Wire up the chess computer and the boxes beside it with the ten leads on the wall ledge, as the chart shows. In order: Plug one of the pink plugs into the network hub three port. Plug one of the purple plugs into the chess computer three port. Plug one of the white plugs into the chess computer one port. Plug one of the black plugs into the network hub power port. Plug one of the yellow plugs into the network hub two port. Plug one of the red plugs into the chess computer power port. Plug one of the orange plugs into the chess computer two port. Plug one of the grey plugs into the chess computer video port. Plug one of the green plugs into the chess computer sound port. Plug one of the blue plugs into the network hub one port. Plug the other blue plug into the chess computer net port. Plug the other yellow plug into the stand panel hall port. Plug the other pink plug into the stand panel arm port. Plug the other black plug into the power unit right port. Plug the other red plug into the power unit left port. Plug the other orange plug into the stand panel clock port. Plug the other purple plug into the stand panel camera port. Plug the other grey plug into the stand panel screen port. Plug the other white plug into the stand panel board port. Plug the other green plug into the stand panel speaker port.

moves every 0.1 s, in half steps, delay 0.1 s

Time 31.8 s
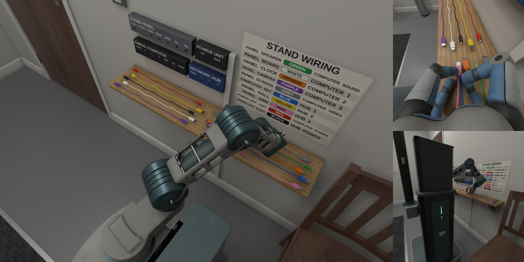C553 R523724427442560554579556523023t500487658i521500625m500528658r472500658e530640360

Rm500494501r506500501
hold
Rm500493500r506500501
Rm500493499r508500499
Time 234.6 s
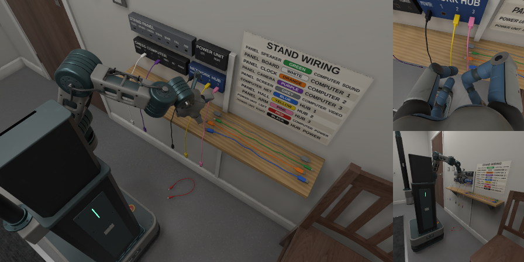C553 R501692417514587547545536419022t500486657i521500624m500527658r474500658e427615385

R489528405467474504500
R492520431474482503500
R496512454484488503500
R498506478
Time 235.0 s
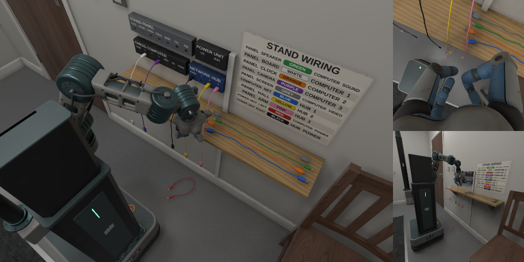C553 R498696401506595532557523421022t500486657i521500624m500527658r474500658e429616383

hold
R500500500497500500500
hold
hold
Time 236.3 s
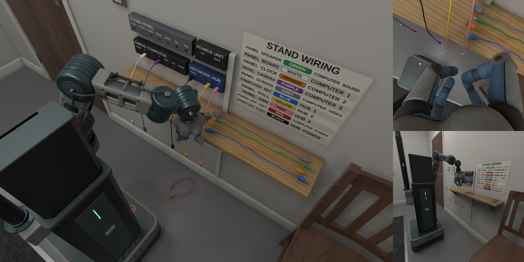C553 R498697400506595530557522421022t500486657i521500624m500527658r474500658e428615383

R488500507 B493500501
R488500507 B493500501
R486500509 B492500500
R485500510 B491500500
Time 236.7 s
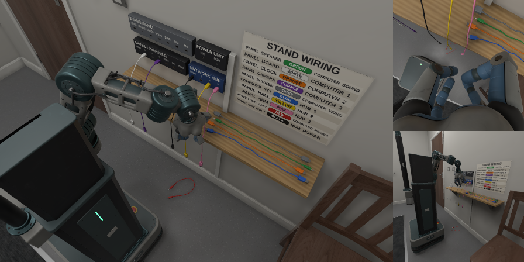C553 R498697400506595530557522421022t500486657i521500624m500527658r474500658e428614383

R485500510 B490500500
R482500513 B490500501
R482498515 B489500501
R482498515 B488500501
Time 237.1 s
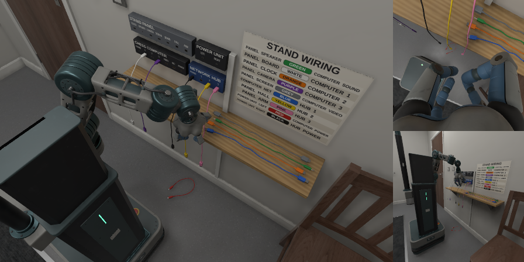C553 R498697400506595530557522421022t500486657i521500624m500527658r474500658e429613382

R482500513 B487500500
R477500514 B487500500
R476500515500502500500 B487500501
R476500518 B486500501
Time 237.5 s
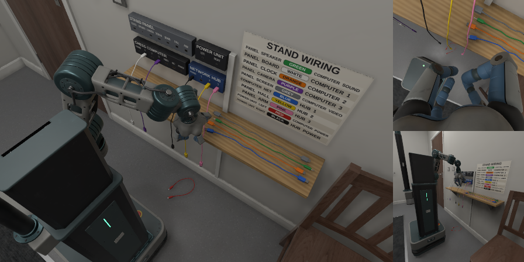C553 R498697400506595530557522421022t500486657i521500624m500527658r474500658e429611381

R476500518 B485500501
R476500518 B485500501
R476500518 B485500501
R474500519 B485500501
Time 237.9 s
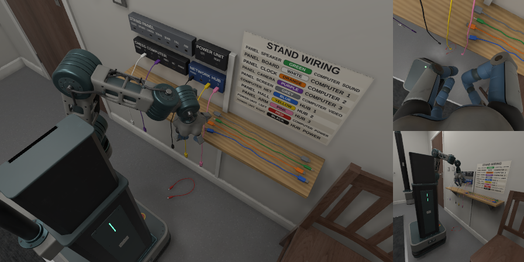C553 R498697401506595530557522421022t500486657i521500624m500527658r474500658e429610380

R473500517 B484500501
R473498517 B484500501
R474498519 B483500501
R473500520 B483500501
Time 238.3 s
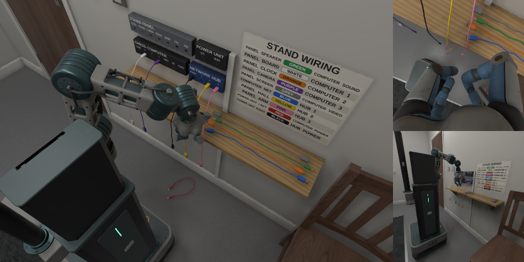C553 R498697401506595530557522421022t500486657i521500624m500527658r474500658e429608378

R473500517 B483500501
R471500519 B483500500
R471500519 B483500501
R473500520 B483500501
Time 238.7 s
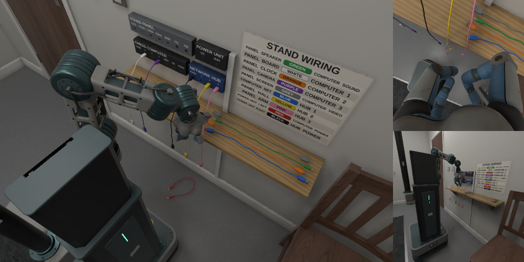C553 R498697400506595530557522421022t500486657i521500624m500527658r474500658e430608376

R471500522 B483500501
R471500519 B483500501
R471500519 B483500501
R473500520 B484500501
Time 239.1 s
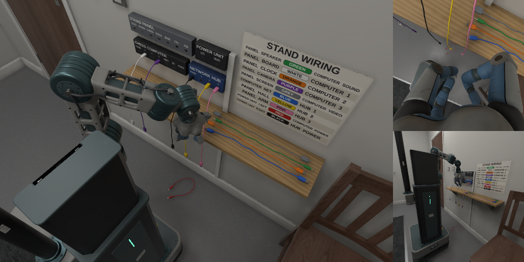C553 R498697400506595530558522421022t500486657i521500624m500527658r474500658e430607374

R474500519500502500500 B484500501
R474500519e476498499 B484500501
R473500517 B484500501
R474498516 B484500501
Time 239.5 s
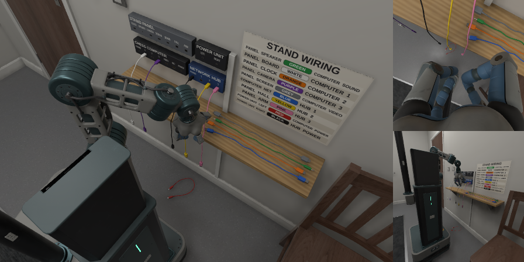C553 R498697401506595530557522421022t500486657i521500624m500527658r474500658e430607371

R474498519 B485500501
R476500518 B485500501
R474500516 B485500501
R477500514 B486500501
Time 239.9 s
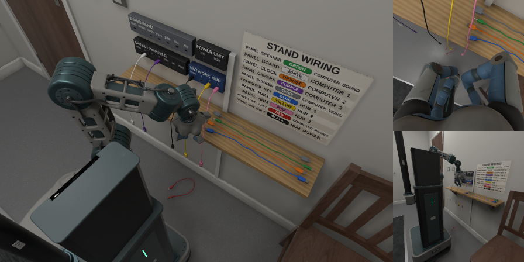C553 R498697401506595530557522421022t500486657i521500624m500527658r474500658e430607369

R479500515 B487500500
R479500515 B487500500
R482500513 B488500501
R480500514 B489500501
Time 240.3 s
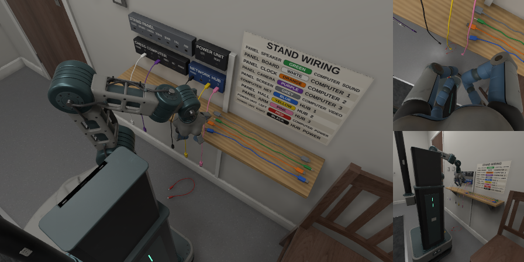C553 R498697400506595530557522421022t500486657i521500624m500527658r474500658e431608366

R480500514 B489500501
R483500511 B489500501
R485500510 B490500500
R485500510 B491500500
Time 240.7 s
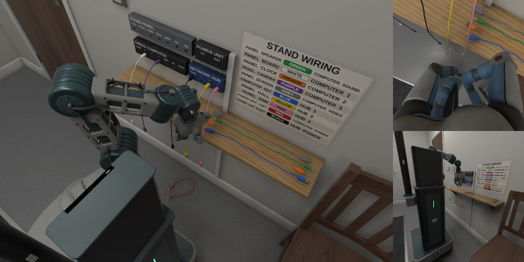C553 R498697400506595530558522421022t500486657i521500624m500527658r474500658e431608364

R486500509500502500500 B492500500
R489500509 B493500501
R489498509 B494500501
R490500506 B494500500
